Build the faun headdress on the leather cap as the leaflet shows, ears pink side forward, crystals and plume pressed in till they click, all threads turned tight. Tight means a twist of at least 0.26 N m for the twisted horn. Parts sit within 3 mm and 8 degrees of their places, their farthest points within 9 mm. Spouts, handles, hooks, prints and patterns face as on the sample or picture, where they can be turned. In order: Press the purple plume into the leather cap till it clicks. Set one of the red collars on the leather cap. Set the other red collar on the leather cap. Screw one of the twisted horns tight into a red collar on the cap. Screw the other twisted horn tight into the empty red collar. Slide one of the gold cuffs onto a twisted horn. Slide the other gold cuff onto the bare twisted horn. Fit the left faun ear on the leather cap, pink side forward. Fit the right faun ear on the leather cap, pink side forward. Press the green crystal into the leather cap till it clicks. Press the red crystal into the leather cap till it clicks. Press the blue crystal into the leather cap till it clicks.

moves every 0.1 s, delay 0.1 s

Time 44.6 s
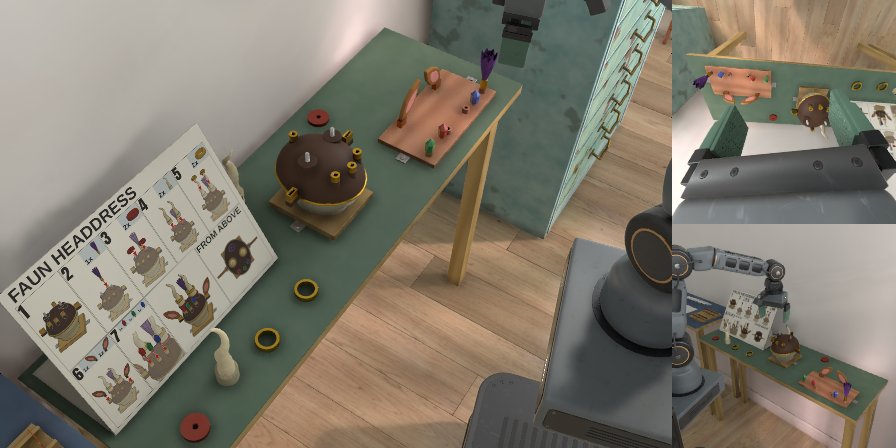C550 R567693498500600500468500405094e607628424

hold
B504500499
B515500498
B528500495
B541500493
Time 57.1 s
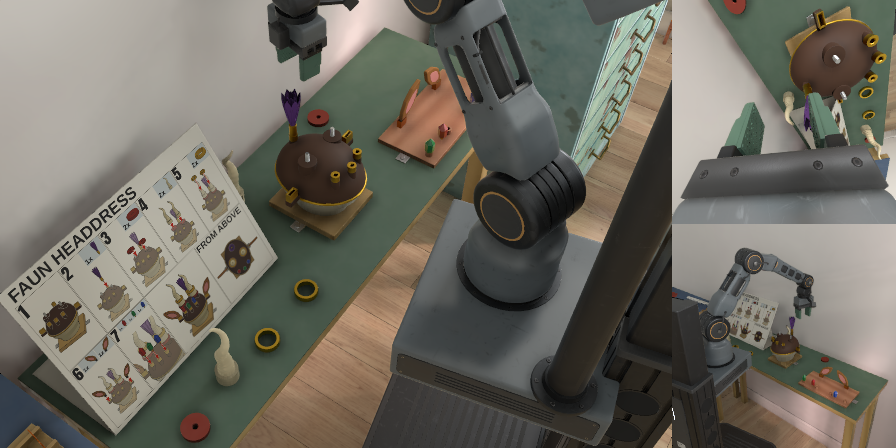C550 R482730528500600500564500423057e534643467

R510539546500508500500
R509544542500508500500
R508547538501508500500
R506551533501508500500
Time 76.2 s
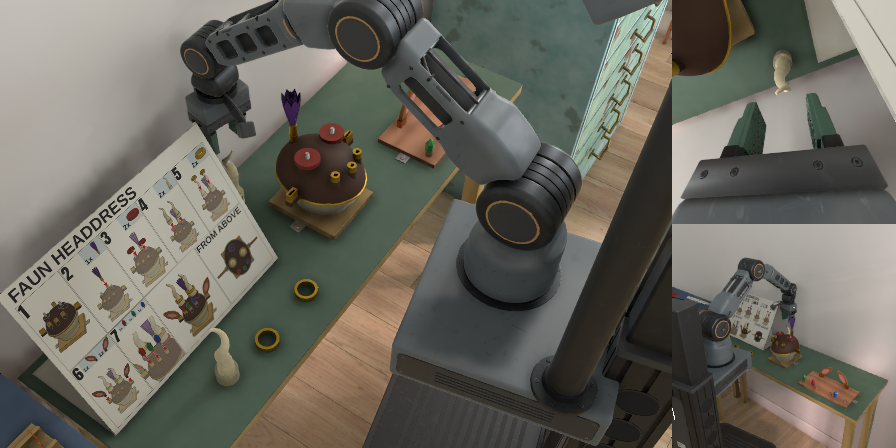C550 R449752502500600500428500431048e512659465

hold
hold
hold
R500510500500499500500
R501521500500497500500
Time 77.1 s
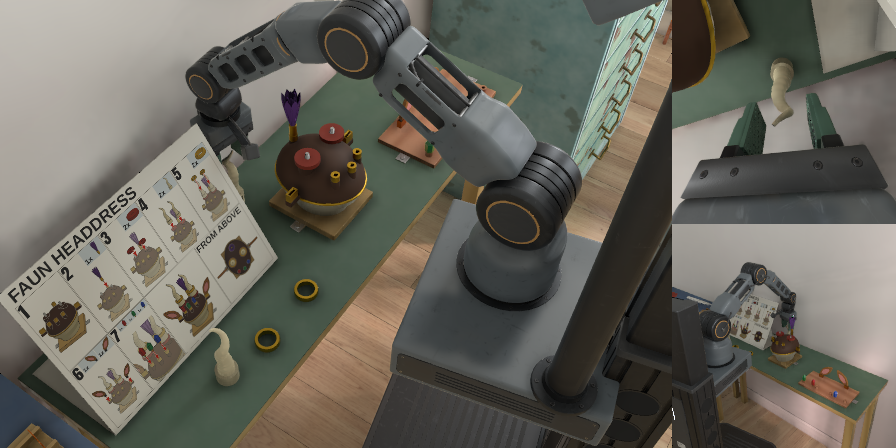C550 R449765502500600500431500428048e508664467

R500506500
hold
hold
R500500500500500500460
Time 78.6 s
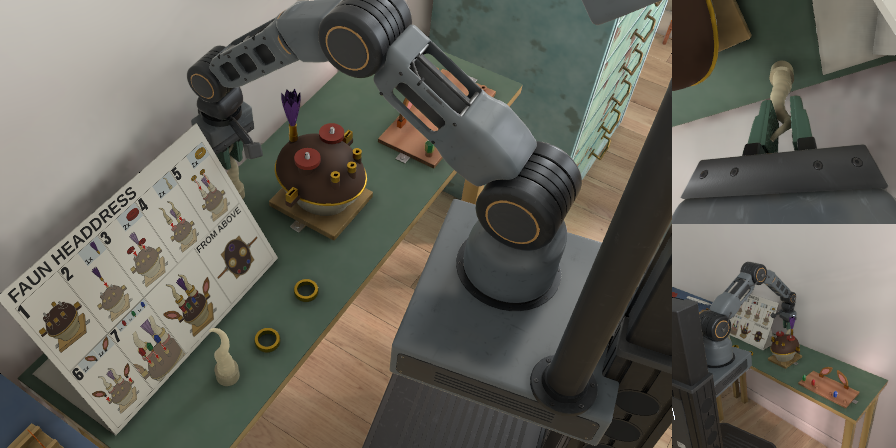C550 R450760502500600500436500423017e512659465

R522460495500466500500
R524467495500462500500
R525470495500460500500
R527472496500460499500
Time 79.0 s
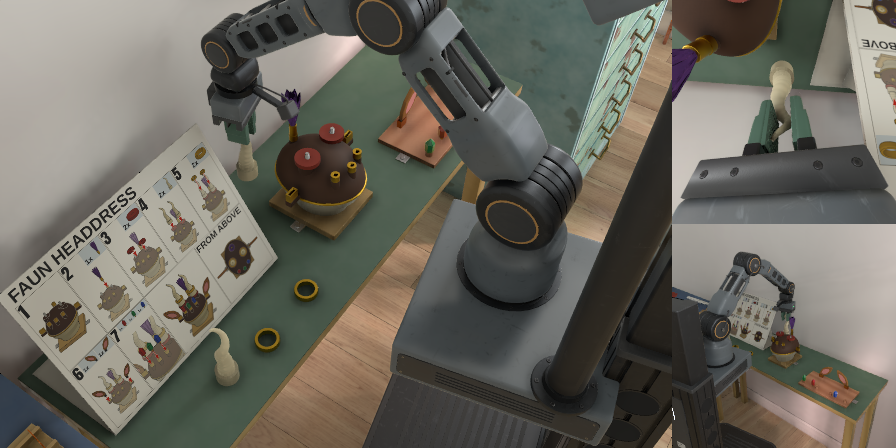C550 R458745500499600500477500403017e520649461

R528474497501459499500
R528475498500459500500
R529476498500459500500
R529478500500459500500
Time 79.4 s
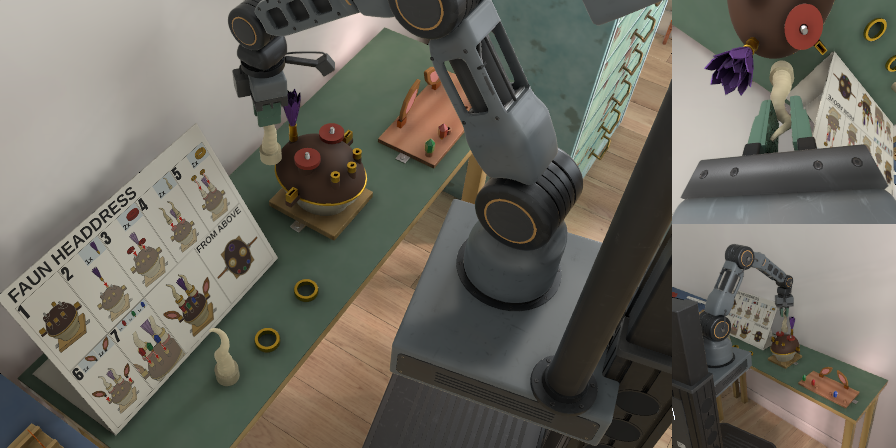C550 R472731498499600500545500411017e534637454

R529479502500459499500
R529480504500458499500
R527482506500457500500
R525483509500457500500
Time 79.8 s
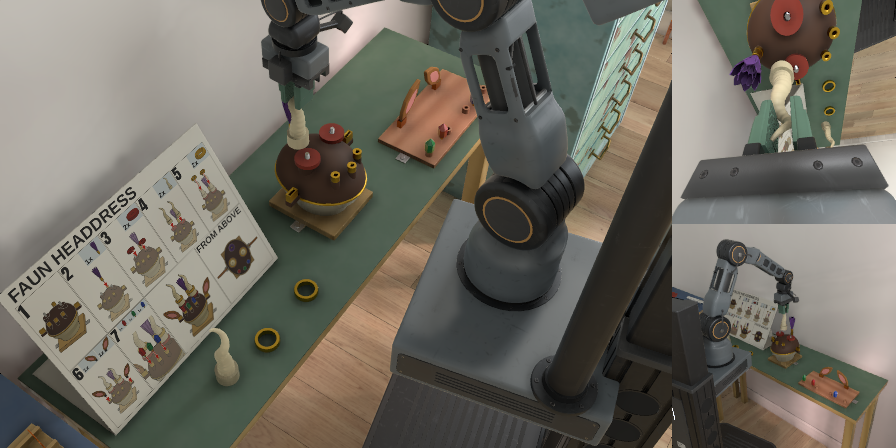C550 R485722500500600499589500455017e544632450

R523487512500457499500
R519492515501458500500
R514499518500460500500
R510506519500465500500
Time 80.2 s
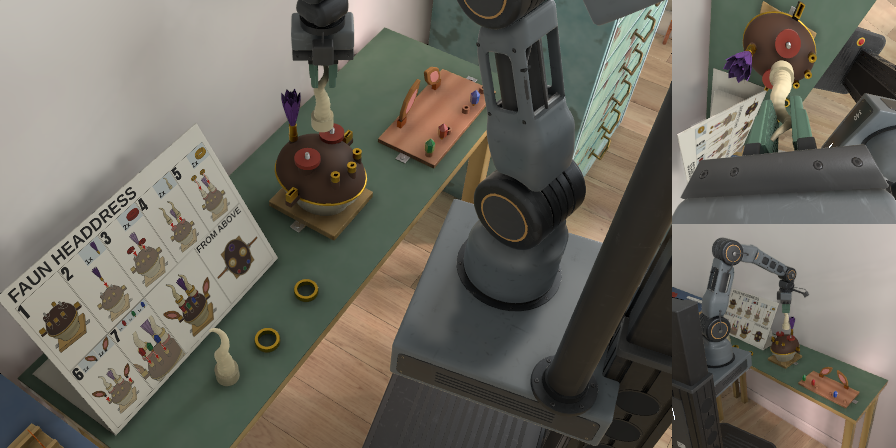C550 R494717505500600500599500511017e548631449

R505512515500477500500
R502514508501489500500
R500510503501495500500
R500503500
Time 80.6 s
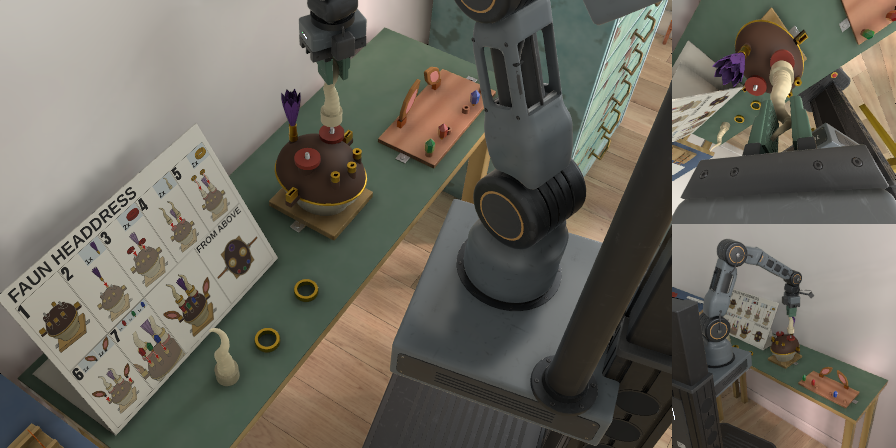C550 R497722511500600500589500546017e546633453

hold
hold
R500506500499501500500
R500513500
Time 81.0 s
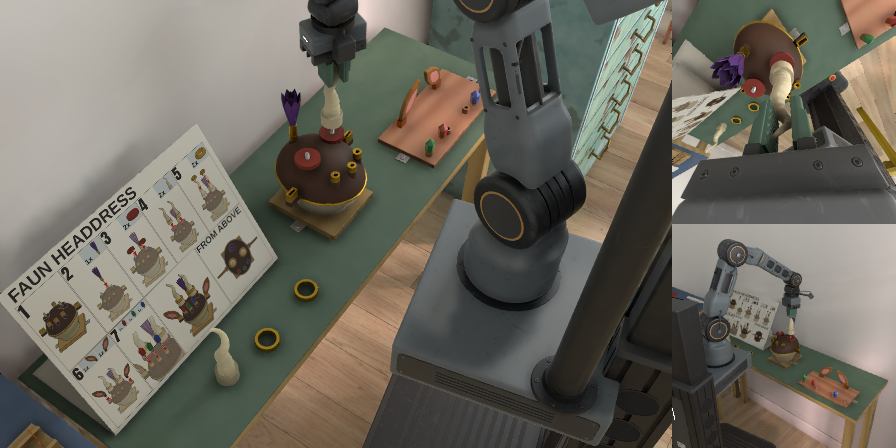C550 R497722511500600500588500548017e546633453

R500514500499500499500
R500511500
R500506500
R500502500500500500500
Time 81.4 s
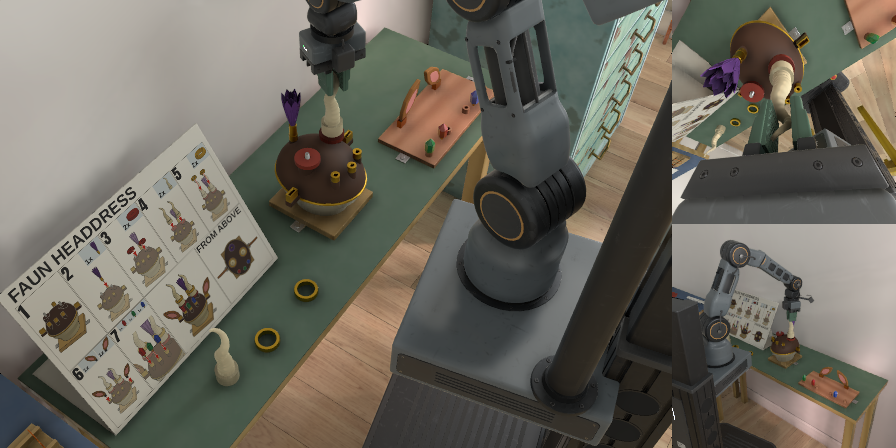C550 R497728511501600499588500547017e544634456

hold
hold
R500502499500514500500
R500502499500529500500
R500502499500541500500
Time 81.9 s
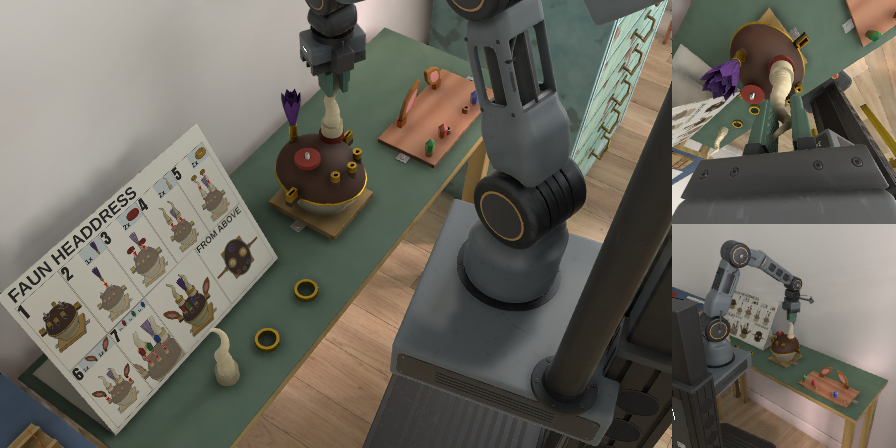C550 R497728511501600499594500534017e544634456

R500502499500549500500
R499502499500554500500
R499502499500555500500
R499502499500554500500
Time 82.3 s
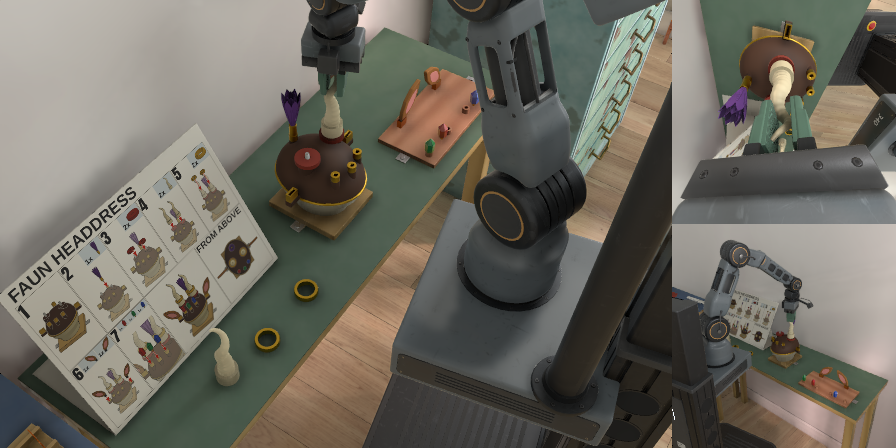C550 R497728510500600498596499471017e545634456

R499502499500554500500
R498502499500555500500
R498502500500554500500
R498502500500554500500
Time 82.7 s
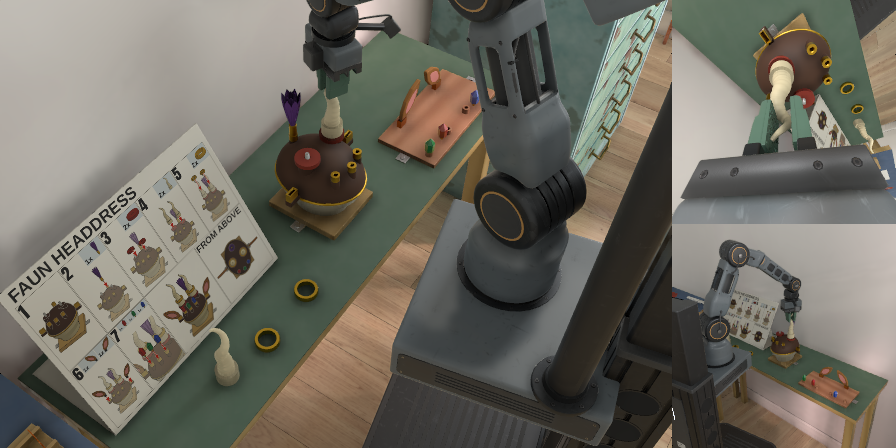C550 R497728510499600499543500410017e545634455

R498502501500554500500
R498502501500554500500
R499502501500554500500
R499502502500554500500
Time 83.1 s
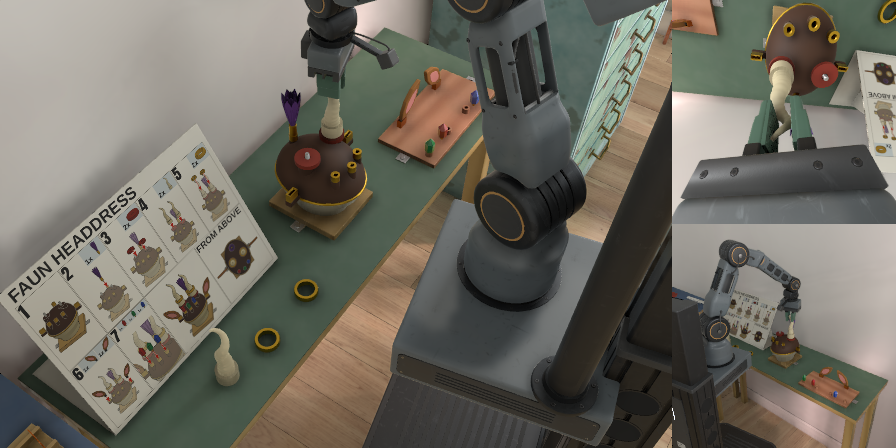C550 R496728510499600500463500407017e545634455

R499502502500554500500
R500502502500554500500
R500502502500554500500
R500502502500554500500
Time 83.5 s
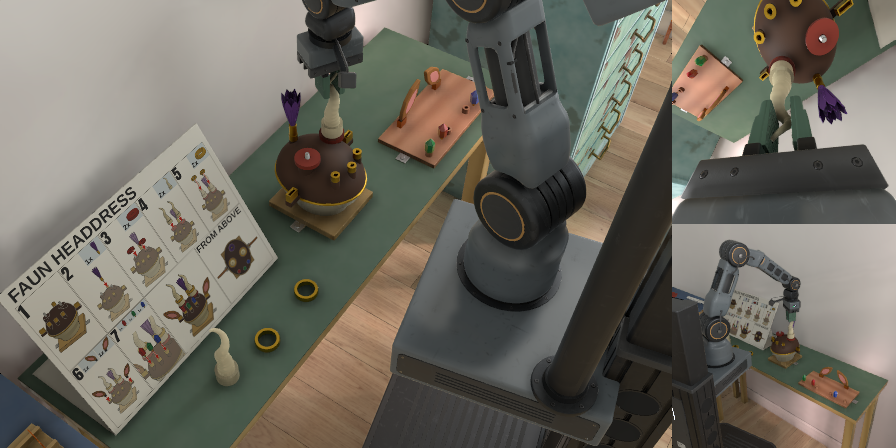C550 R495728510499600501407500464017e544634455

R501502502500554500500
R501502502500554500500
R501502502500555501500
R502502501500555501500
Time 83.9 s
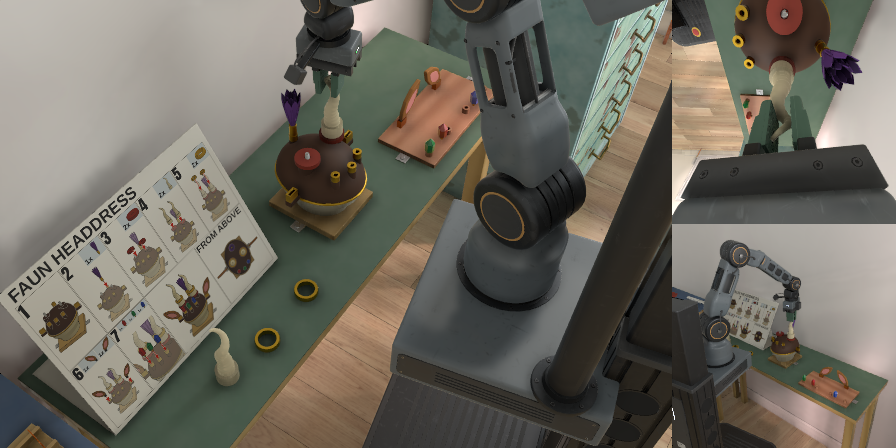C550 R495728511501600502415500553017e544634456

R502502501500555500500
R502502501500554500500
R502502500500554500500
R502502500500554500500
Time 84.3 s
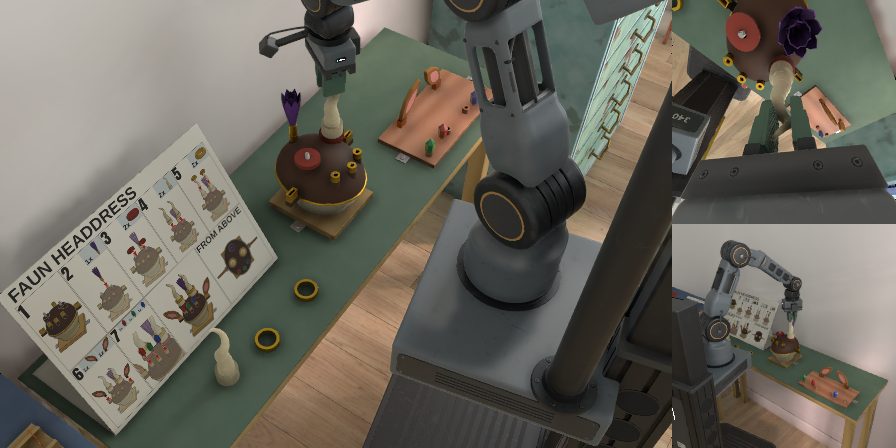C550 R496728511502600501481500598017e544634456

R502502500500553500500
R502502499500545500500
R501502499500535500500
R501502499500520500500
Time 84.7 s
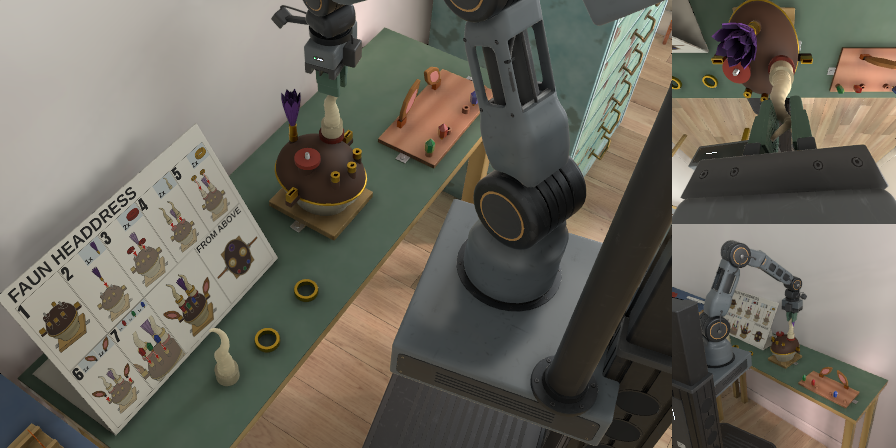C550 R497728511502600500546500589017e544634456

hold
hold
R500502500500500500522
hold
hold
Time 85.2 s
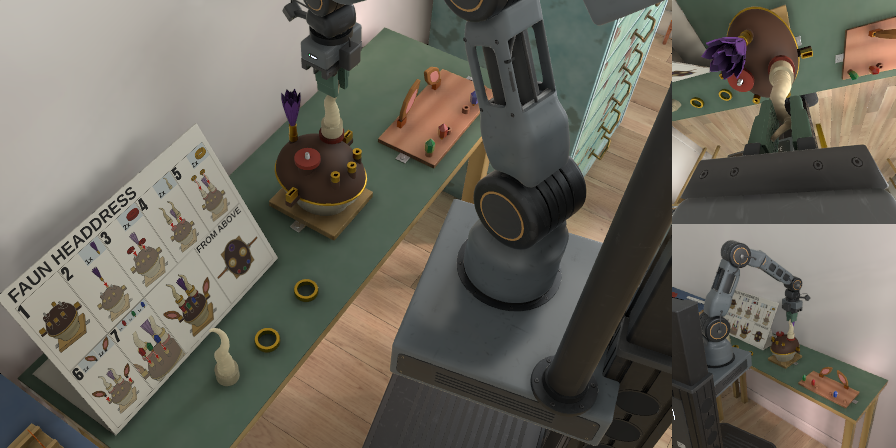C550 R497728511502600499560499580017e544634456

hold
hold
hold
R500499500500498501500
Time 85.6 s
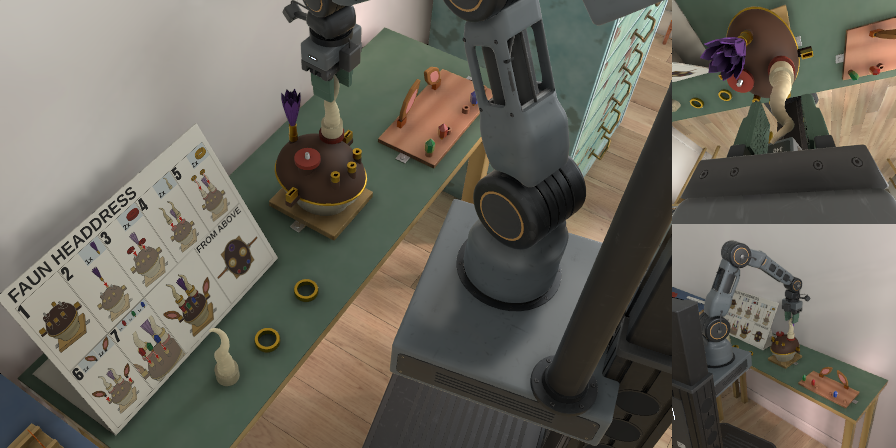C550 R497729511502600499560499580039e544634456

R500500500500485501500
R500500500500470500500
R500501499500457500500
R500501499500447500500
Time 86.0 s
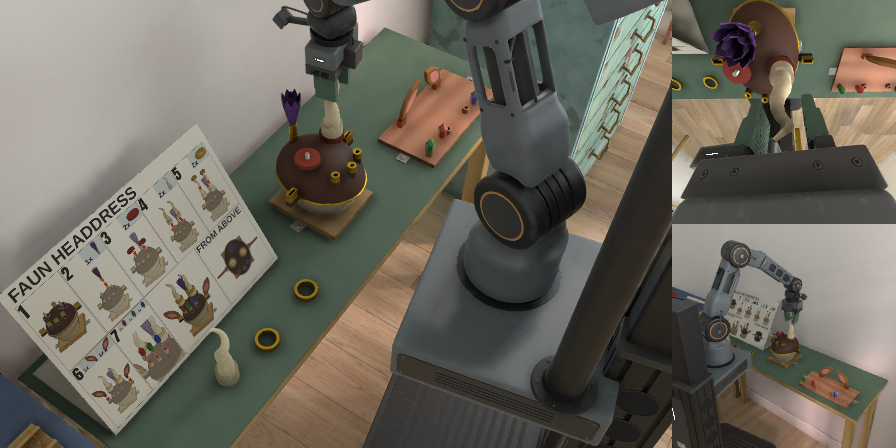C550 R497729511501600500532500595039e544634456

R500501499501444500500
R499501500501443500500
R499501500500442500500
R500501500499442500500
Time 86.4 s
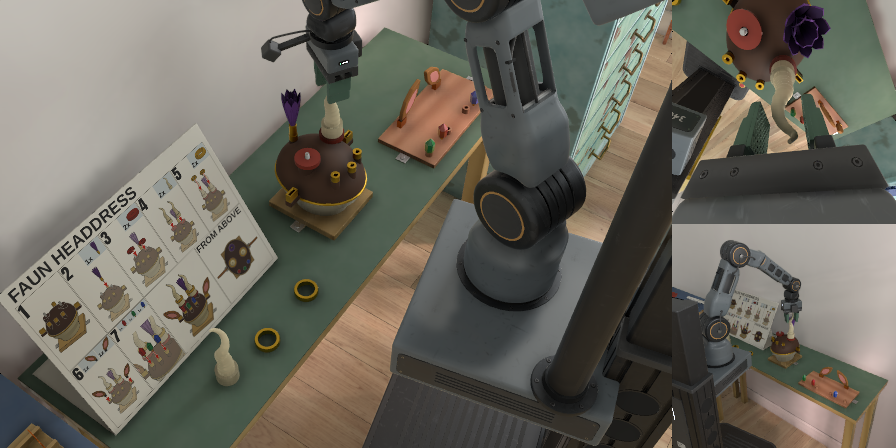C550 R496729511501600501449499586039e544634456

R500501500500442500500
R500501500500443500500
R500501499500443500500
R500501500500443500500
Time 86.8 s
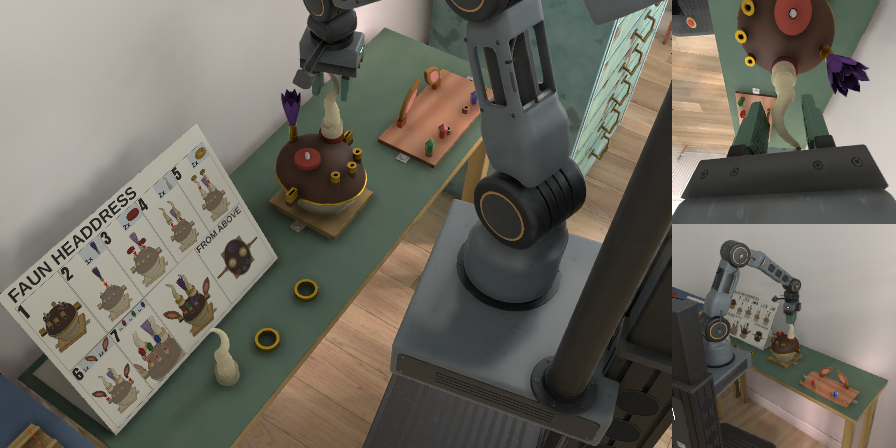C550 R496730511500600501400500503039e544634456

R500501500500443500500
R499501500500442500500
R500501500500442500500
R500501500500442500500
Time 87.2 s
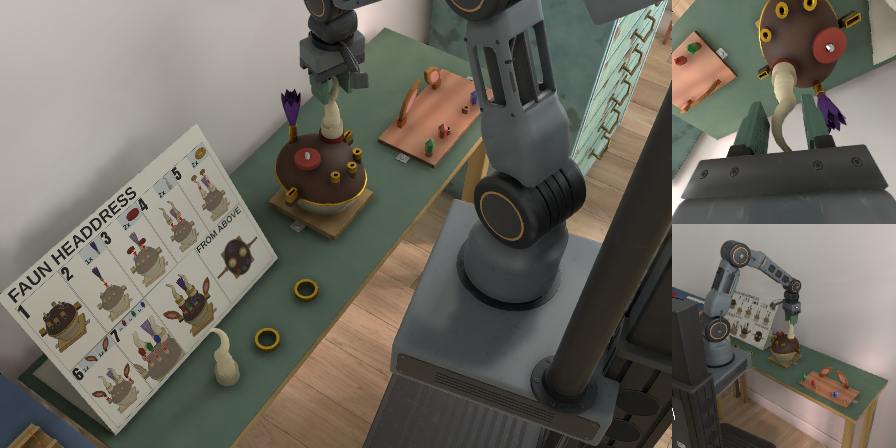C550 R496730511499600500426500433039e544634456

R500501500500442500500
R500501500501442500500
R500501500501443500500
R500501500500443499500
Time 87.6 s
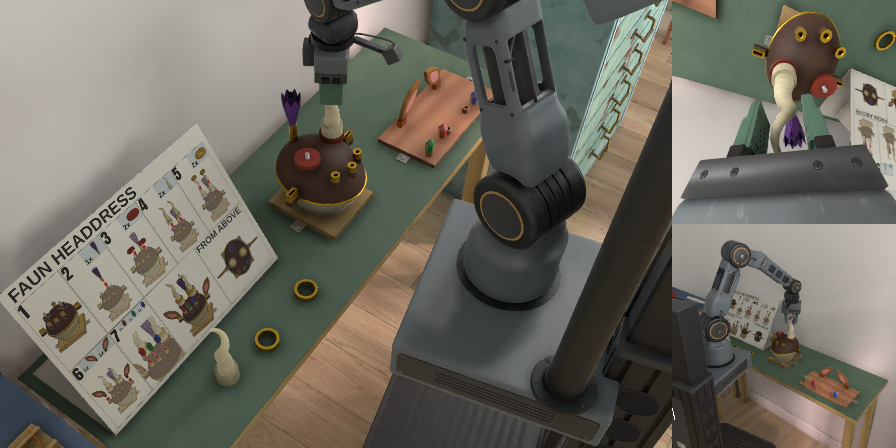C550 R496731511499600500506500400039e544634456

R500501500500442499500
R500501500500442500500
R500501500500442500500
R500501500500443500500
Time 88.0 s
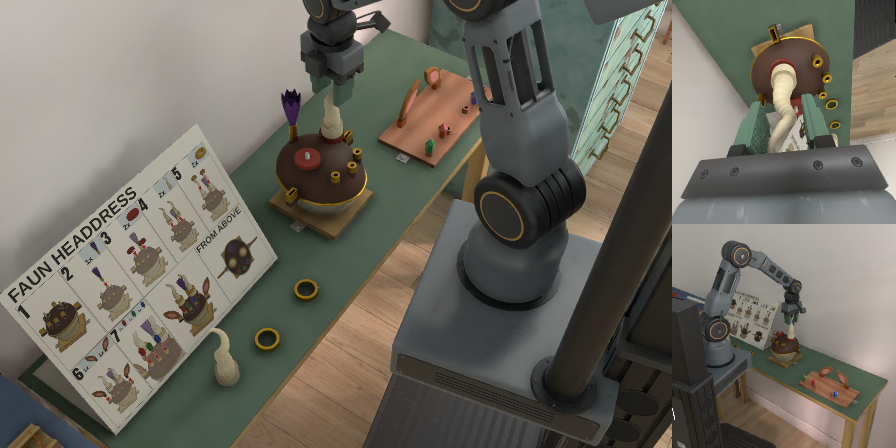C550 R496731511500600499581499441039e543635457

R500501500500443500500
R500501500500444501494
R500501500500452501500
R500501500501463500478
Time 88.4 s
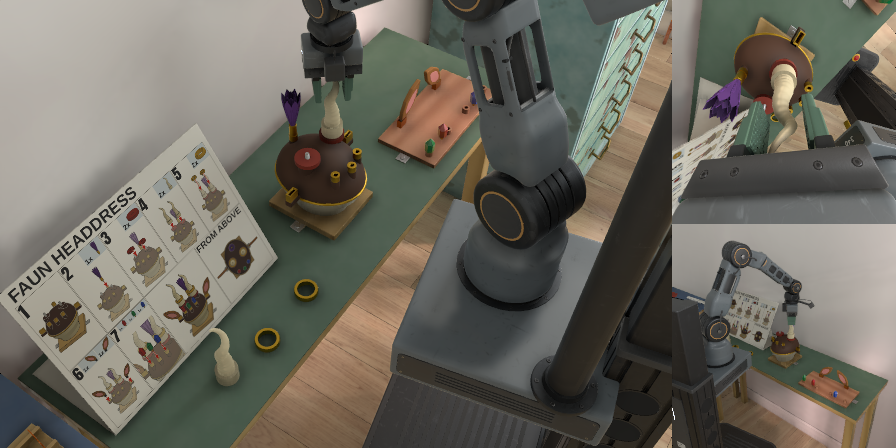C550 R496732511500600499597500522039e543635457

R500500500501480500500
R500499500500494500500
hold
R500500500501502499500
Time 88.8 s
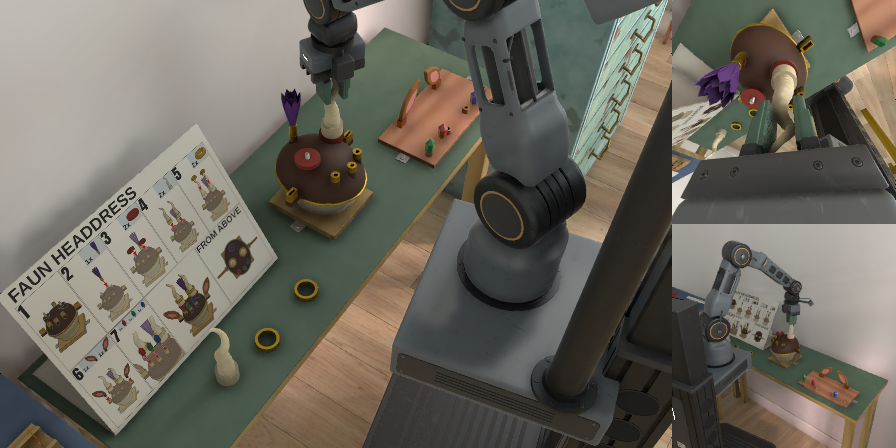C550 R496732511499600499588501547022e543635457

R500500500501515498500
R500500500501530498494
R500500500501543498500
R500500500501553498500
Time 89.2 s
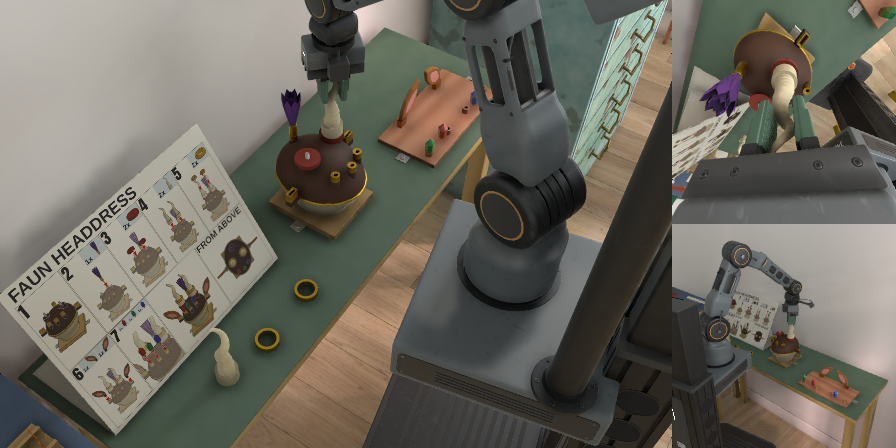C550 R496732511498600499599502517021e544635457

R500500500500557498500
R500500500500558498500
R500500500499557498500
R500500500498557498500
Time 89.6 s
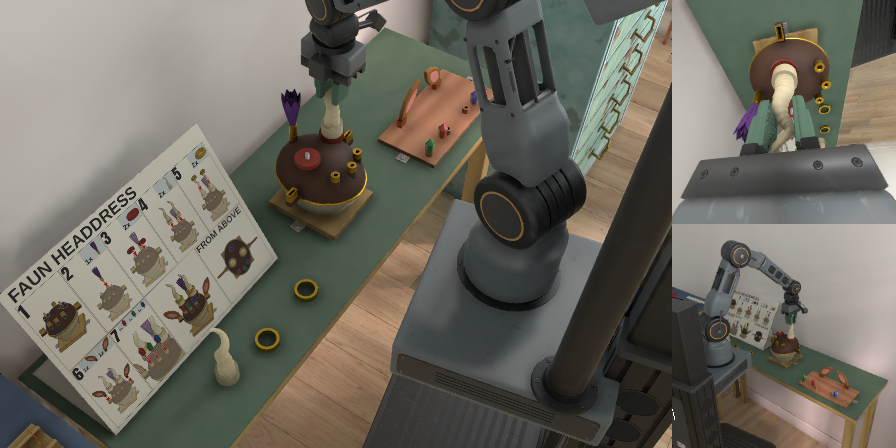C550 R496732511498600501576502435021e544634456

R499500500498557498500
R499500500498558499500
R499500500497558499500
R499500500497557500500
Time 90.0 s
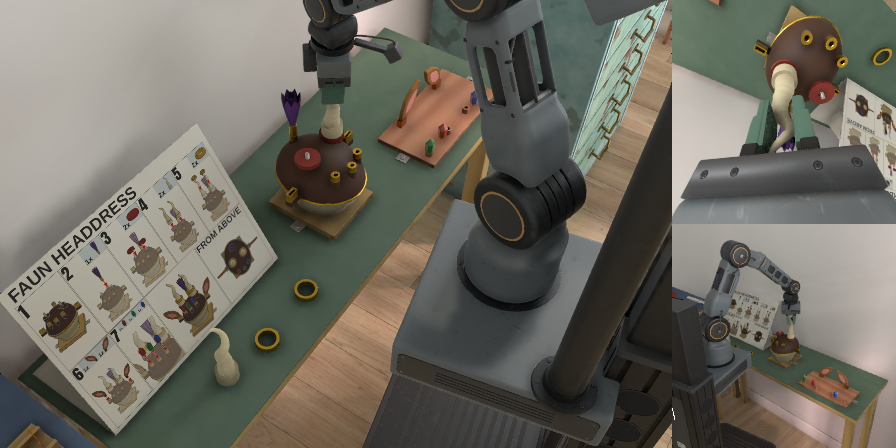C550 R496732510499600502498502400021e544634456

R499500500497558500500
R499500501497558501500
R500500501497558502500
R500500501498557502500
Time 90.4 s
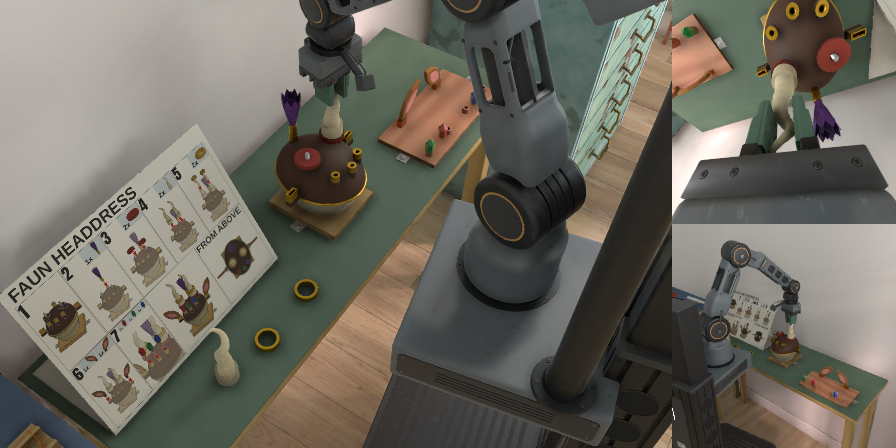C550 R496732510501600502422503438021e543635456

R500500501498558503500
R500500501499558503500
R500500501499558503500
R500500501500558503500
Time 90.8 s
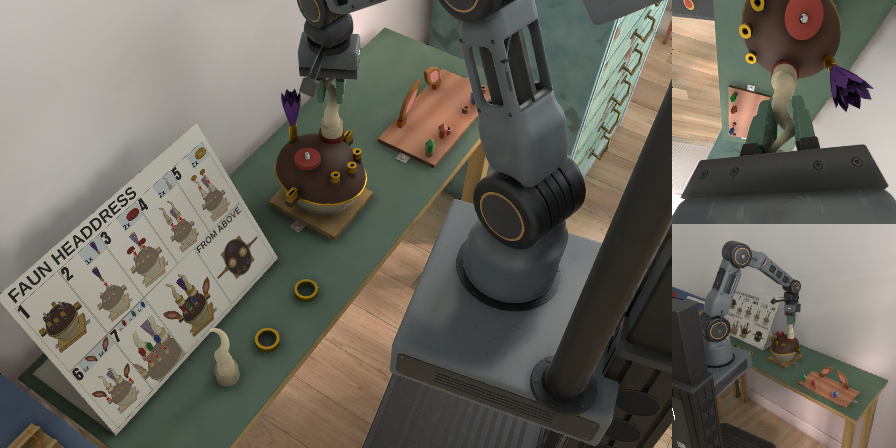C550 R496732511503600500405503532021e542635457

R500500501501558503500
R500500501501557503500
R501500501502557503500
R501500501502558502500
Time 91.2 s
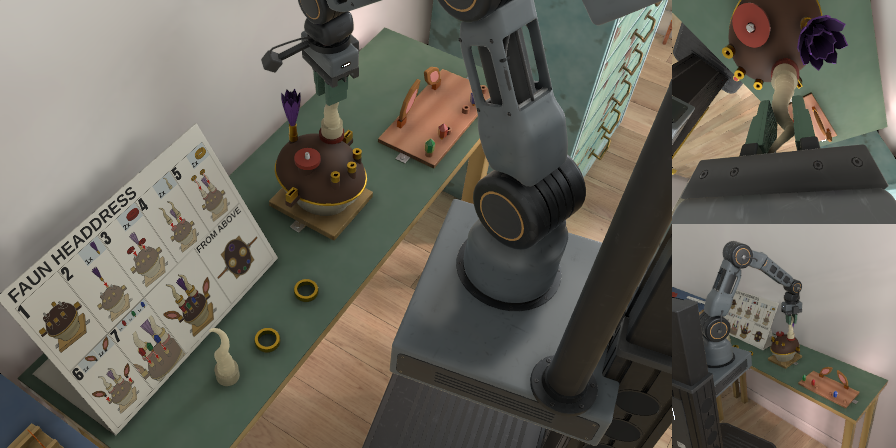C550 R496732511502600498455503589021e542635458

R501500500503558502500
R501500500503556501500
R501500500503548500500
R501500500503536500500
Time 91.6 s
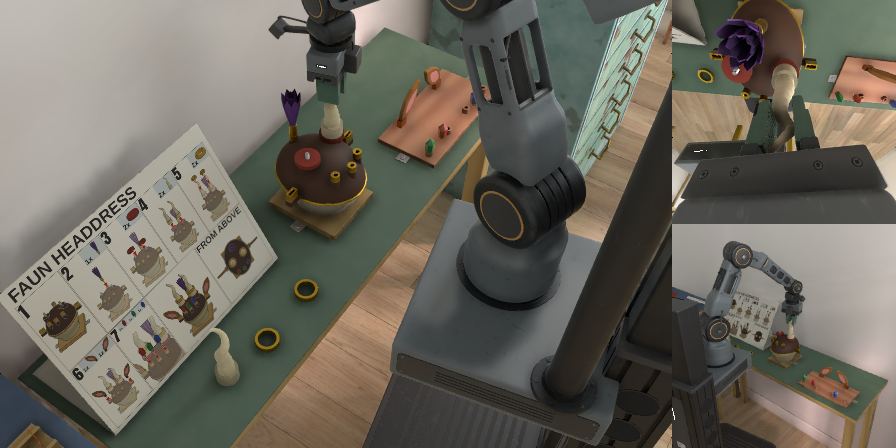C550 R496732511500600497538502592021e543635458

R501500500503520500500
hold
hold
R500500500503500499518
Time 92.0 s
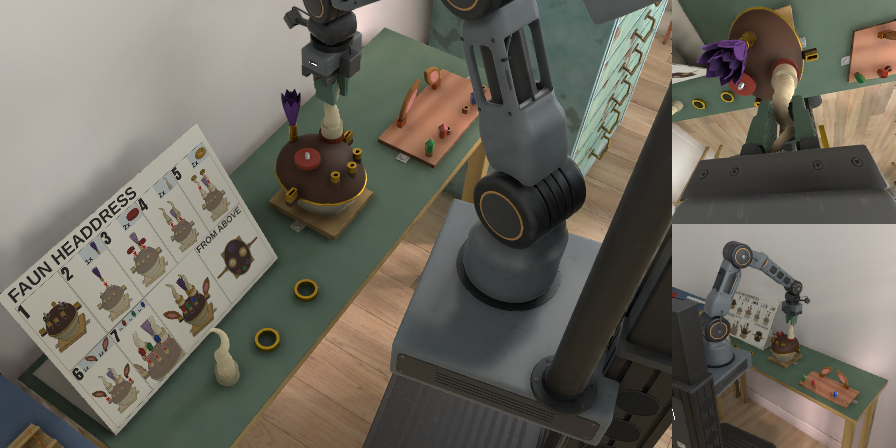C550 R496732511500600497561502579021e543635458

hold
hold
hold
hold
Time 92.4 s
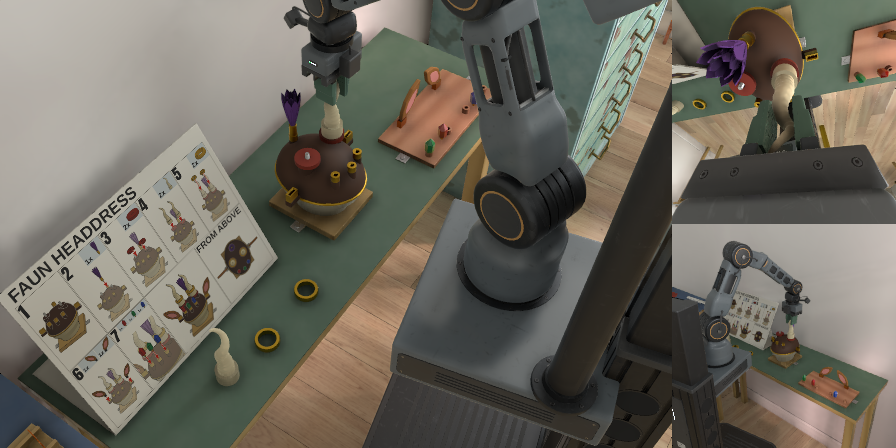C550 R496732511500600497561502579025e543635458

hold
R500500501501497500500
R500500500501485500500
R500500500501470500500
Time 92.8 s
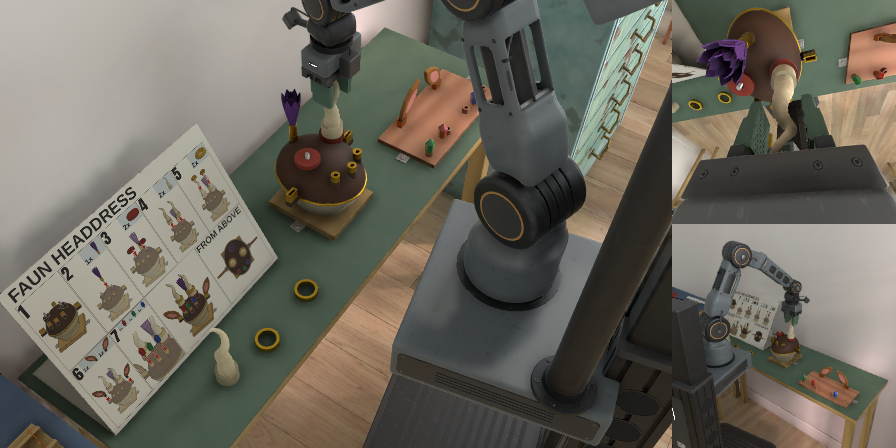C550 R496732511500600500552500585039e543635457

R500500500500457500500
R500500500500447500500
R500500500500443500500
R500499500500443500500
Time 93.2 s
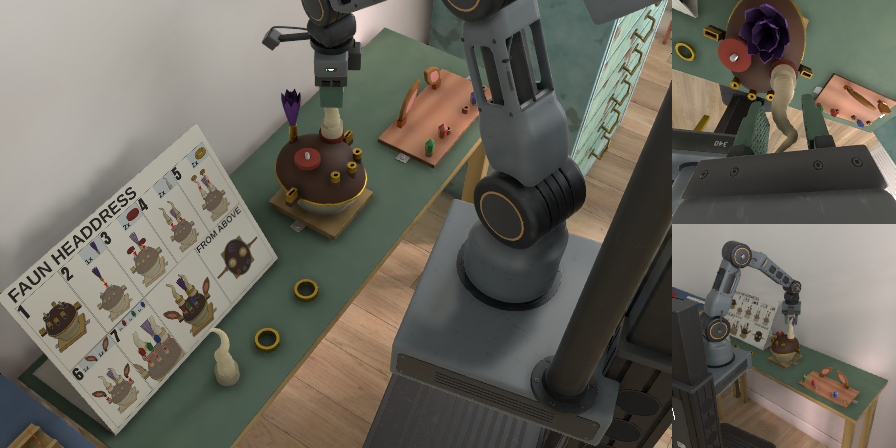C550 R496732511500600500490500600039e543635457

R500500501500442500500
R500500501500443500500
R500500500500443500500
R500500499500443500500
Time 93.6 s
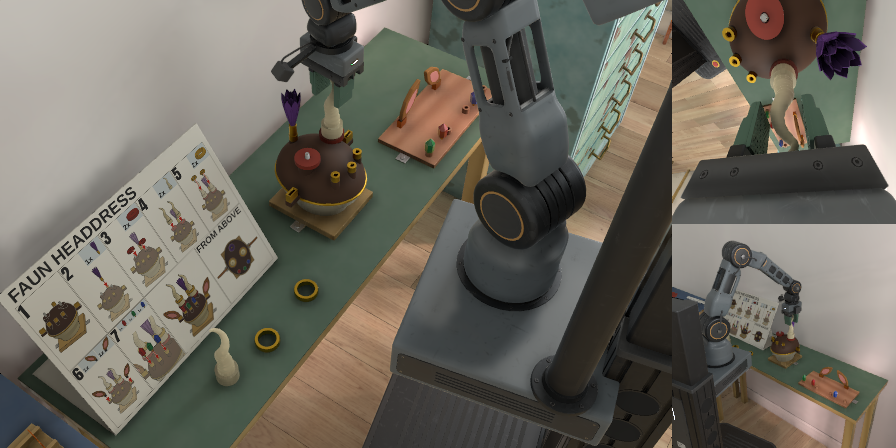C550 R496732511500600500417500556039e543635457

R500500500500443500500
R500500500500442500500
R500500500500442500500
R500500500500442500500
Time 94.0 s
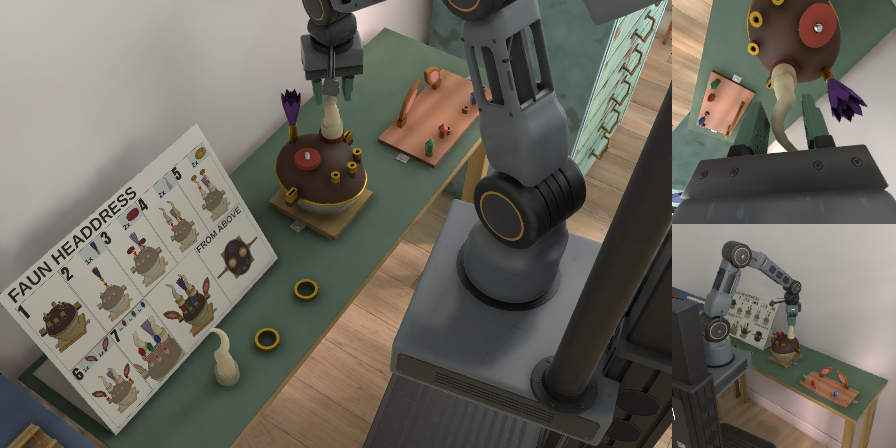C550 R496732511500600500404500470039e543635457

R500500500500443500500
R500500500500443500500
R500500500501443500500
R500500500501442500500
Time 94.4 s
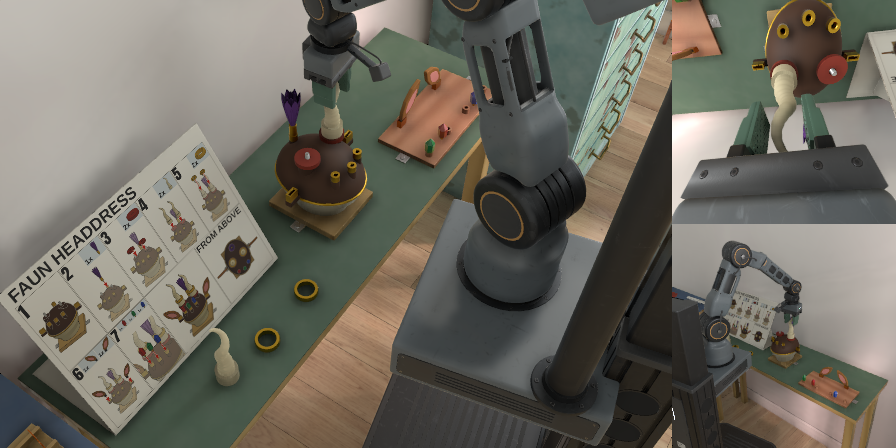C550 R496732511500600500473500404039e543635457

R500500500500442500500
R500500500500442500500
R500500500500443500500
R500499500500443500500
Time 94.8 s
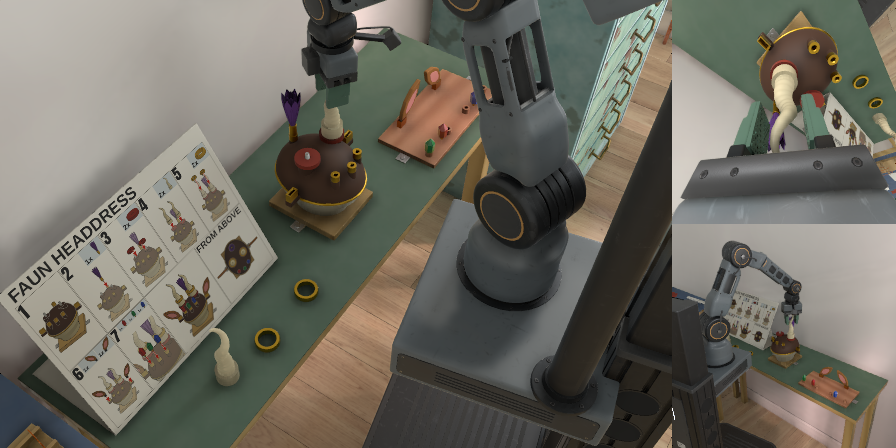C550 R496732511500600500548500412039e543635457

R500500500500443500500
R500500500501443500500
R500500500501442500500
R500500500500444500494
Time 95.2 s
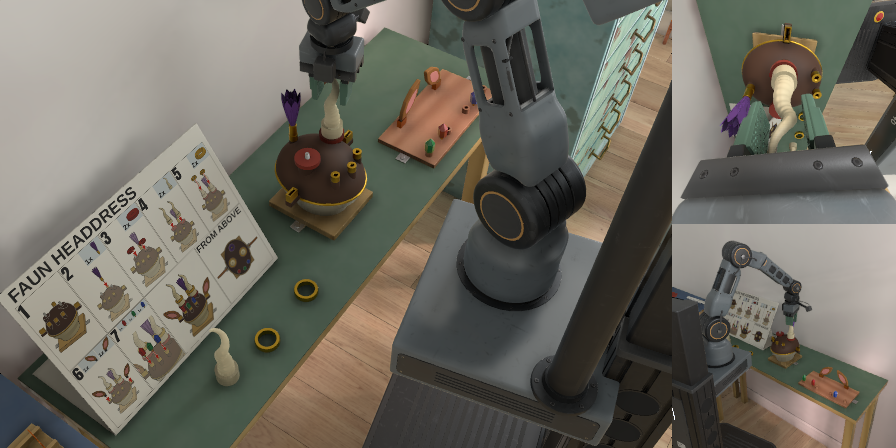C550 R496732511500600500598500481039e543635457

R500500500500452500500
R500500500500463500461
R500500500500480500500
hold
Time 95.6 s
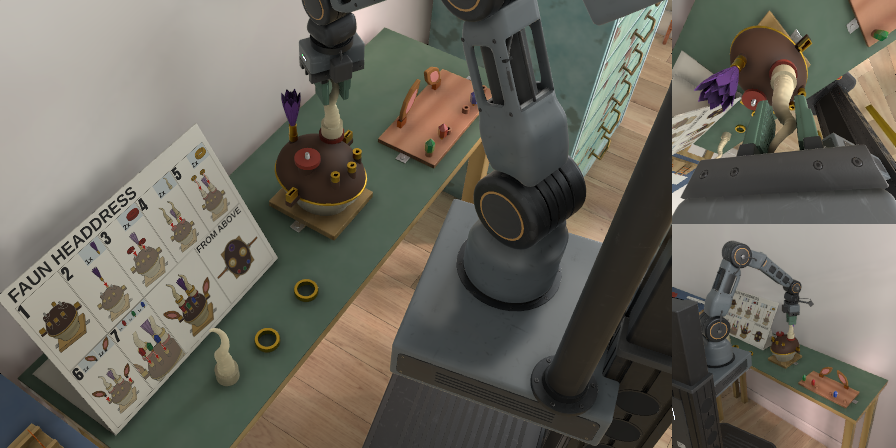C550 R496732511500600500589500545023e543635457

hold
R499500500499502503500
R499500500499514503500
R499500500499529503500
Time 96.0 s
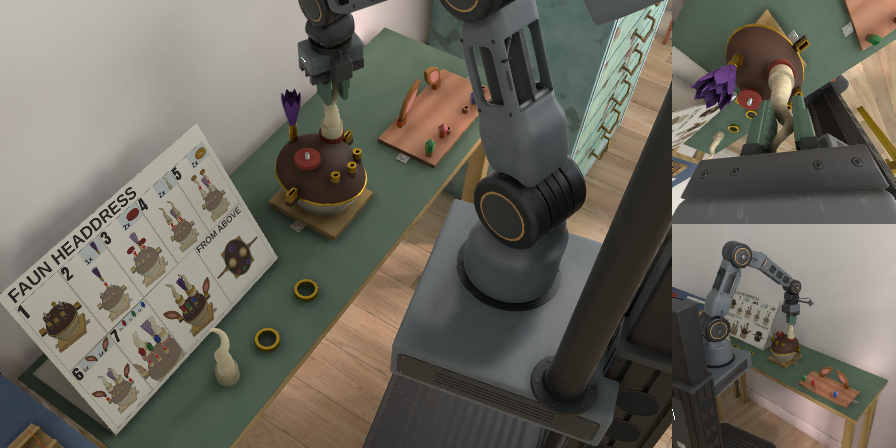C550 R497732511503600501590497543020e543635457

R499500500500542504500
R499500500500552503500
R499500500501555503500
R499500500502555503500
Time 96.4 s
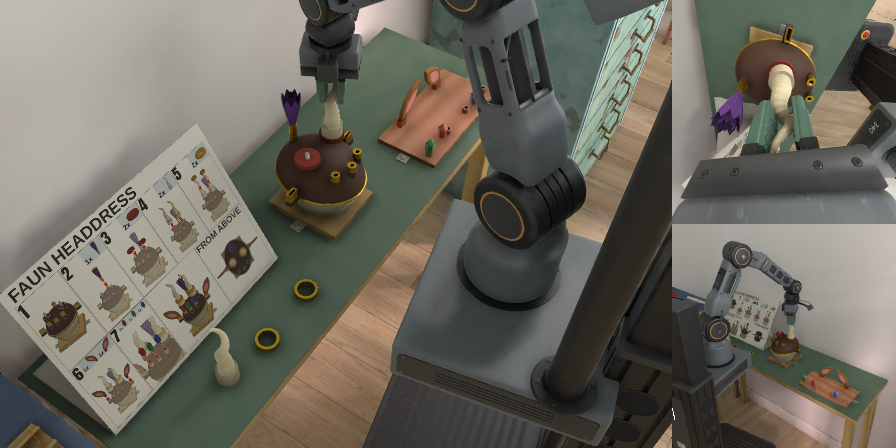C550 R497732510503600499597497477020e543635457

R499500500502555503500
R499500501503555502500
R499500501503556502500
R499500501503556501500
